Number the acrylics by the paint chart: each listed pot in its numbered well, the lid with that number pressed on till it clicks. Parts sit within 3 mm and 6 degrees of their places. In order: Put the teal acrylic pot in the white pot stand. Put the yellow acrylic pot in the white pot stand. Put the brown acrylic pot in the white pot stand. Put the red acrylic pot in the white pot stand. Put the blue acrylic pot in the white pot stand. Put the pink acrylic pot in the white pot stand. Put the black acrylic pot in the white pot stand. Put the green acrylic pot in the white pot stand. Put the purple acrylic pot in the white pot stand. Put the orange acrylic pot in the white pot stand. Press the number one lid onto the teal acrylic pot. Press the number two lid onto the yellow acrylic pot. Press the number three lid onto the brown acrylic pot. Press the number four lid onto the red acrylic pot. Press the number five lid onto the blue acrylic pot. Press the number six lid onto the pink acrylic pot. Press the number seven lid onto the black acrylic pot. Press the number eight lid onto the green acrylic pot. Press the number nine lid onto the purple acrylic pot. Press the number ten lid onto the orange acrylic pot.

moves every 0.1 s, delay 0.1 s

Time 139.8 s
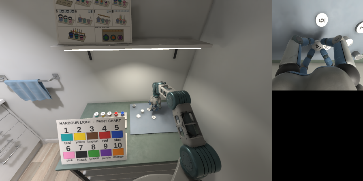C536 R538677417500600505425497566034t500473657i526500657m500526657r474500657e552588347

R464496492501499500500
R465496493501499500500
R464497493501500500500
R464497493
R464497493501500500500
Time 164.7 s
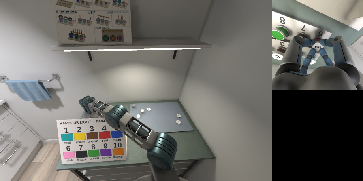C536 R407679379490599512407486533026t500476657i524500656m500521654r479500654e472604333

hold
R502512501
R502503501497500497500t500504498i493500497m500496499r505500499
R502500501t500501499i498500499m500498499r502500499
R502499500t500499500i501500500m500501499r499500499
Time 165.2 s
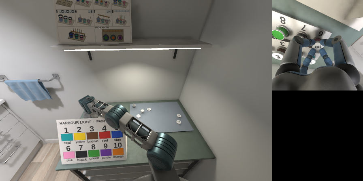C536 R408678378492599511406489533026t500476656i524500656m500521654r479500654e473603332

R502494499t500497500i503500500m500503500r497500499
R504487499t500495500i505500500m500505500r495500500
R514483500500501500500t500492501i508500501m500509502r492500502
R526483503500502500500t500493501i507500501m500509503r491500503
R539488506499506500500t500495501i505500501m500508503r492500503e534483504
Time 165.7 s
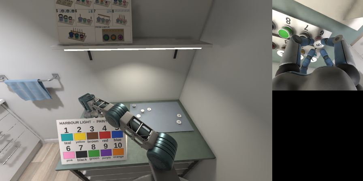C536 R412673378492599511407489534038t500470657i530500656m500527655r473500655e479597332

R548494507498510499500
R552498508497512499500i502500500m500503501r497500501
R553499508497514500500t500499500r498500501
R553501509497516500500i501500500
R553501509497516499500m500501500
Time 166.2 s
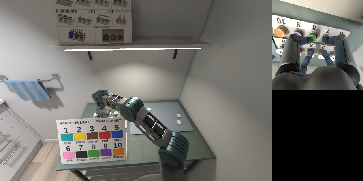C536 R438670382495599509416490553048t500466657i534500657m500533657r467500657e500588334

R553500509497517499500
R553500509496518499500e536493503
R553501510496518499500e533493504
R553502512497517499500e531493504
R551502513497517499500e531496504
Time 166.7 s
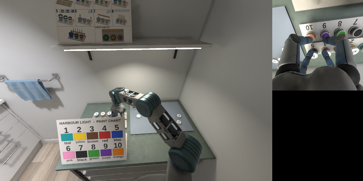C536 R466670387498600505437495578050t500466657i534500657m500534657r466500658e517583336

R552503514497516499500e529498506
R551506517497515500500
R548508519498514500500
R545511521498512499500
R540513520498509499500
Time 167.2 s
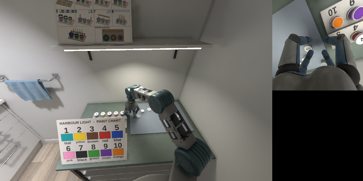C536 R493674396499600501461499592050t500466657i534500657m500534657r466500658e531583340

R528515515499505500500
R517514509
R508508503
R502503501
hold
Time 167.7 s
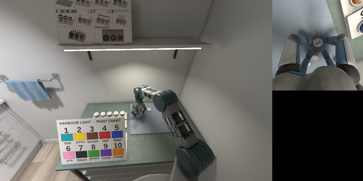C536 R504680402500600499467500595050t500466657i534500657m500534657r466500658e535586344

hold
R499510501t500502500i498500500m500498500r503500499
R499519501t500503499i496500499m500496499r505500498
R499519501t500501500i499500500m500499500r503500500
R499513500t500503499i496500499m500496499r504500499
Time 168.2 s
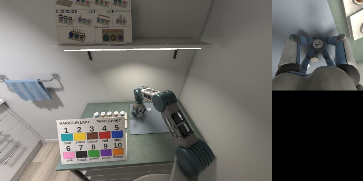C536 R504685402500600499467500595046t500468657i532500657m500532657r469500657e534588345

R500508500t500504501i497500501m500497501r502500501
R500506500r503500501
Rt500503501i497500501m500497501r503500501
Rt500505500i496500500m500496500r504500500
Rt500506500i495500500m500495500r505500500
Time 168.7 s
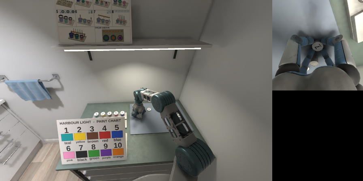C536 R503687403500600500467500595040t500470658i528500657m500529658r472500658e534589346

Ri495500500m500495500r505500500
Rt500501500i499500500m500499500r501500500
Rt500503498i495500498m500495498r505500498
hold
R500502500
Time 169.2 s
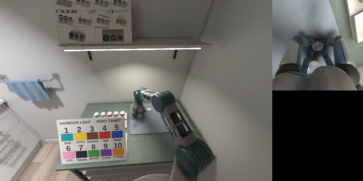C536 R503687403500600500467500595034t500474657i527500658m500527657r473500657e534589346

R499496499
R495487497
R490480494
R482480488501496500500
R475483484501493499500e490493487
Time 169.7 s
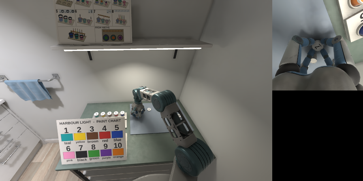C536 R499680400500600500465500594034t500474657i527500658m500527657r473500657e533585342

R470486482501490499500
R469489483502488500500
R468492485502487500500
R468495487502487500500
R469496490502487500500
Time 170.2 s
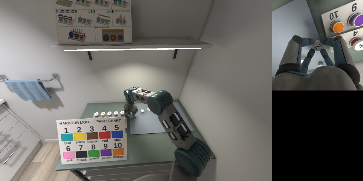C536 R483675391500600504446497584034t500474657i527500658m500527657r473500657e525583337

R469497491502486500500
R470498492502486500500
R470499492502487500500
R470499493502487500500
R470499493502487500500
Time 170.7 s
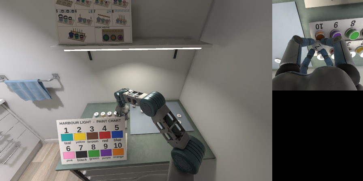C536 R467674387499600507427494568034t500474657i527500658m500527657r473500657e515583335

R469500494502487500500
R469499494502487500500
R467499493502486500500
R465500493502486501500e480510498
R464500493502487501500e479511498
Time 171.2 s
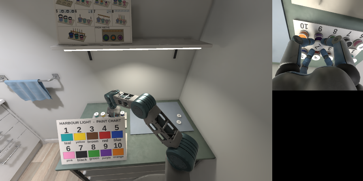C536 R449673384496599510412492547034t500474657i527500658m500527657r473500657e505587334

R464500493503489500500e476511496
R463500493502491500500e474509497
R464500493501494500500e473509498
R467500494501497501500e476509498
R471502494
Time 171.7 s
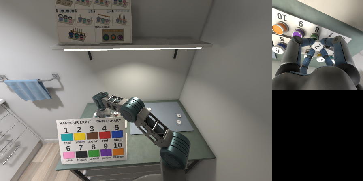C536 R430673380495599511406491534034t500474657i527500658m500527657r473500657e491592332

R478503496
R485504498
R493502500
hold
hold
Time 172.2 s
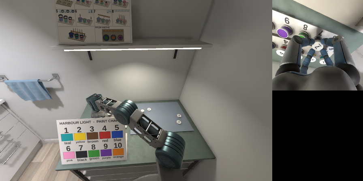C536 R423675379494599512406491534034t500474657i527500658m500527657r473500657e486595332

hold
hold
R500504499i493500497m500494497r507500497
R499508499t500506498i489500495m500489495r511500495
R499507502t500507498i487500495m500488495r513500495
R498504504
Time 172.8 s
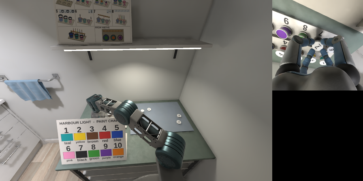C536 R423677379494599512406490534033t500474657i526500657m500526657r474500657e485596332

R499504503i488500495
R500505500
R501508498t500504498i491500496m500494498r507500497
R501515498t500502499i494500498m500501501r501500500
R501520499t500503498i493500497m500500501r502500499
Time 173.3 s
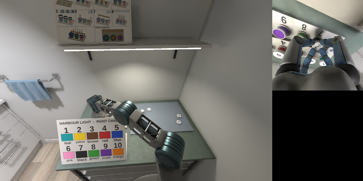C536 R422678380493599513407489534025t500476657i523500656m500520654r479500655e485597333

R501524499t500505498m500497499r505500498
R501524499t500506498i491500496m500496499r506500498
hold
hold
R501512499497499497500
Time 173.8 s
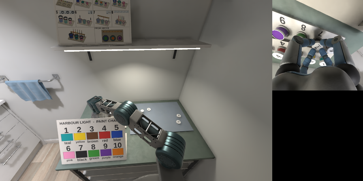C536 R422679380492599514407487534025t500476656i523500656m500520653r479500654e484597333

R501503499t500504498i493500497m500497499r505500499
R501500500t500501499i498500499m500499499r502500499
R501499499t500499500i501500500m500500499r499500499
R502493499t500497500i503500500m500503500r497500500
R504486499t500495500i505500500m500505500r495500500
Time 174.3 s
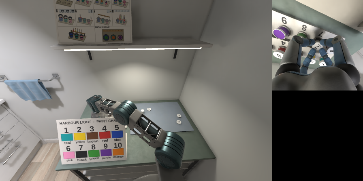C536 R423678379494599512406491534027t500475656i524500656m500521654r479500654e485595332

R516482500t500492501i508500501m500509502r492500502e515490499
R530484502500501500500i508500501m500510503r491500502
R544490505499502500500t500495501i506500501m500508503r492500502
R552496506499502500500m500506502r494500502
R556500507498503499500
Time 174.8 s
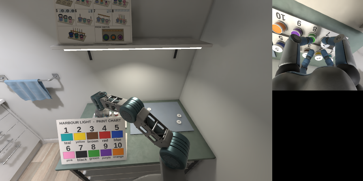C536 R437670380494599512407491535046t500467657i533500657m500531656r469500656e500587332

R557501508498503499500m500503501
R556502508498503499500
R556502508498503500500r499500500
R556502508499503500500e537491499
R556502508499504499500e535493498
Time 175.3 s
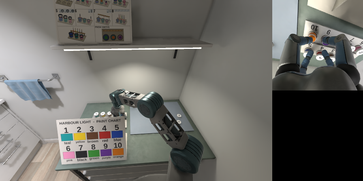C536 R467671384495599510409492540049t500466657i534500657m500534657r466500657e521580331

R556502508498504499500e534494499
R556501508498504499500e533495499
R557502508498504499500
R557502508498504500500
R556502509498504500500
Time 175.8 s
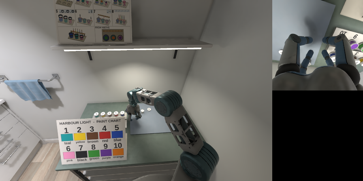C536 R497673389497600508412494547050t500466657i534500657m500534657r466500657e539577330

R556502509498504499500
R556502508498504499500
R556502508499505499500
R557502508499505499500
R556502508498504499500
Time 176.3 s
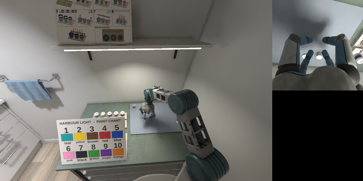C536 R527674393498600505416496554050t500466657i534500657m500534657r466500657e554575330

R556502508498504500500e528505501
R556502508499504500500e527505502
R557501507499504499500e526507502
R556502508499504499500
R556502508499504499500
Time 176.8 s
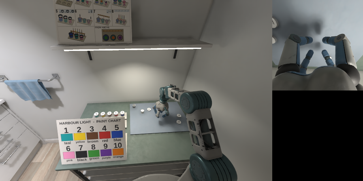C536 R558674397499600502420498560050t500466657i534500657m500534657r466500657e568578332

R556502508499503500500
R555502508499503500500
R556502508499503499500
R554504508500503499500
R549506507500502499500
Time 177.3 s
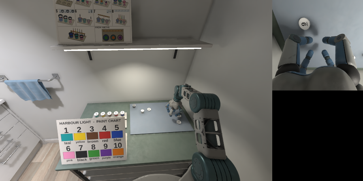C536 R587676402499600500424500564050t500466657i534500657m500534657r466500657e581584336

R536509505
R522510504
R510507502
hold
hold
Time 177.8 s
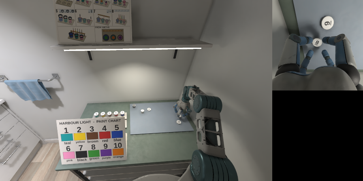C536 R601680404500600500424500565050t500466657i534500657m500534657r466500657e586588338

hold
R500510501m500499500
R500519501t500503499i496500499m500495499r504500499
R500519500t500502500i498500500m500498500r502500500
R500513500t500503499i496500499m500496499r504500499e502509502
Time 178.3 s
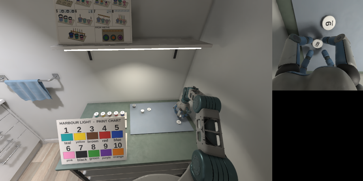C536 R601685404500600500424500565046t500467657i532500657m500532657r467500657e586591339

R500509500t500503501i497500501m500496501r503500501
R500506500t500504501i497500501r503500501
Ri497500501m500497501r503500501
R499506500t500505500i496500500m500495500r505500500
Rt500506500i495500500m500494500r505500500
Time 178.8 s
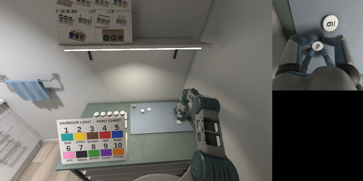C536 R602686404500600501424500565040t500470658i528500658m500530658r471500658e587592340

Rt500506500i495500500m500494500r505500500
Rt500501500i501500500m500494500r500500499
Rt500504498i495500498m500495498r505500498
R500506499m500494497r506500497
R500502499m500496498
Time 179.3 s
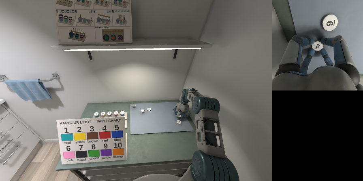C536 R601686404500600501424500565034t500473658i527500657m500526658r473500658e587592340

R499496499m500495498
R494489498
R486483497
R476486496
R467491496500499500500
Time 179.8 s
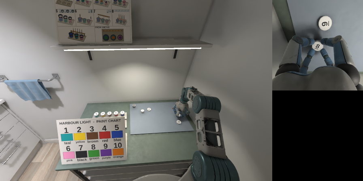C536 R596681403500600501424500565034t500473657i527500657m500526658r474500657e584587338

R463495495500498500500
R463496495500498501500
R463498494500498501500
R463498495501498500500
R462498495501497500500e484495494
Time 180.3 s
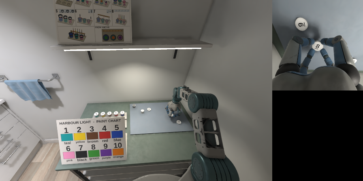C536 R576679400500600502422499563034t500473657i527500657m500526658r474500657e574581335

R462498494500497501500
R463498494500497501500
R463498495501497501500
R462498494501497501500
R463498494501497501500
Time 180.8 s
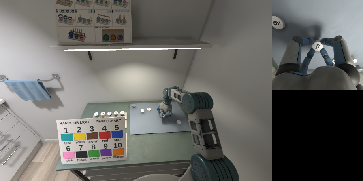C536 R556678397499600503419497558034t500473657i527500657m500526658r474500657e566579332

R463499495501497500500
R463499495501497500500
R463498495501497501500
R463498494501497501500
R463498494501497500500
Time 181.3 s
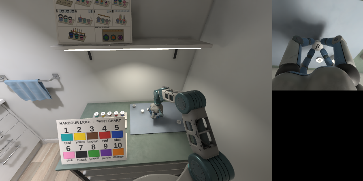C536 R536678394498600505416496554034t500473657i527500657m500526658r474500657e556576331

R462498494501497500500e483502497
R462498495501497500500
R464498494501497501500
R463498494501496501500
R463498494501496500500i495500498r504500499
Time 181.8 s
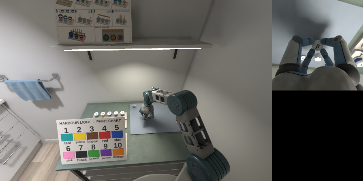C536 R516677391497600507413494549034t500473657i527500657m500526658r474500657e547577330

R463498495501497500500
R462499495501497501500
R463499495501497501500
R463498494501497500500
R463498494501497500500
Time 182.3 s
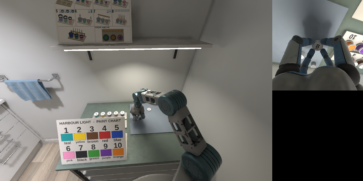C536 R496676388497600508410493543034t500473657i526500657m500526658r473500658e536577331

R462498495501497501500
R463498495501497501500
R463498495501497500500e479507500
R463498494501497500500e479510500
R463498494501498500500e477506500
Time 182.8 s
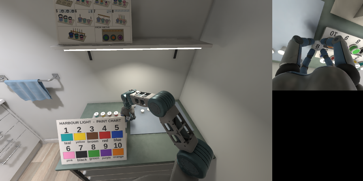C536 R476675385496599510408492538034t500473657i526500657m500526658r473500658e525581331

R463499494501498501500e477505501
R462499494501497501500e478506500
R463498494e476507501
R463498495501498500500e474508501
R463498495e475510500
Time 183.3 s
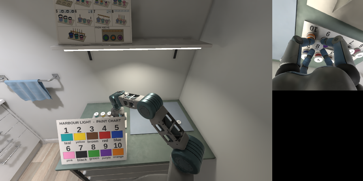C536 R456674382495599511407491535034t500473657i526500657m500526658r473500658e511584332

R464499495501499500500e474510500
R467499495
R470500496
R478502497
R485503498
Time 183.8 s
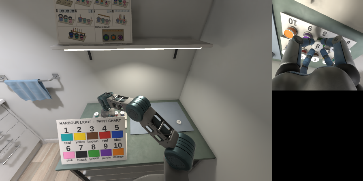C536 R440674380495599511406492534034t500473657i526500657m500526658r473500658e499588332

R493503499
R498501500
hold
hold
R500504500t500504498i493499497m500493497r507499497
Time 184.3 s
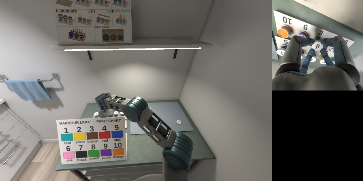C536 R438674380495599512406491534034t500473657i526500657m500526658r473500658e498589332

R499507501t500507497i489499495m500488495r512499495
R499507503t500508497i487499495m500487495r513499495
R498504504i488499495r512499495
R499503503i488499495m500488495r512499495
R500505501t500503499i494499498m500495498r506500498
